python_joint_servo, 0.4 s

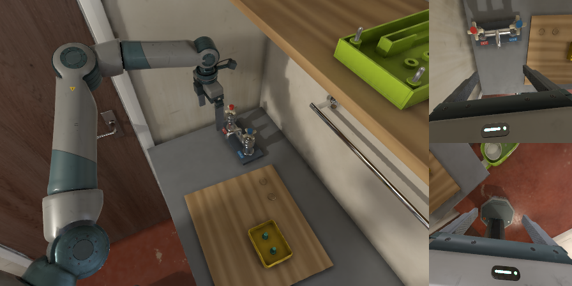R joints 109 14 -72 123 -62 98 -66, 362 3 328, 0 0 -100, 0 -100 0, 128. L joints 50 130 -68 90 115 -79 12, 138 816 241, 0 0 -100, 76 -65 0, 128. Torso joints 684. Camera 431 201 956, -26 55 -79, 93 36 -5
right.servo_j([1.901, 0.250, -1.257, 2.147, -1.082, 1.708, -1.157])
right.gripper.move(0.128)
left.servo_j([0.867, 2.262, -1.192, 1.574, 1.999, -1.385, 0.215])
left.gripper.move(0.128)
torso.move(0.684)

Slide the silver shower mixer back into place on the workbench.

finish()
